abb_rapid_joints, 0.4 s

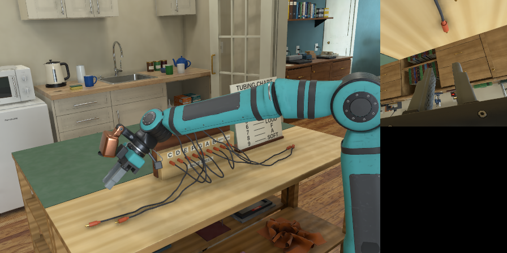R joints 32 3 103 47 49 -73, 741 -283 123, 71 20 -67, -28 96 -1, 26. Base. Camera 610 638 568, -13 -95 -30, -99 14 -4
MoveAbsJ [32.2,2.7,103.1,47.2,48.7,-72.7], vmax, fine, tool0;
g_MoveTo 25.6;
Set_base [0.0,0.0,0.0];

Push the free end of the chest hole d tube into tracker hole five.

MoveAbsJ [30.4,6.0,105.9,52.7,46.6,-81.0], vmax, fine, tool0;
